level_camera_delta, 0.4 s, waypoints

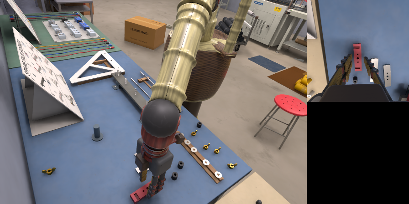R 46 560 301, 0 100 1, -60 -1 80, 42. Base. Camera 605, 7 63 78, 99 -11 0

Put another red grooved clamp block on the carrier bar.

R500523500499500500500 B500500500
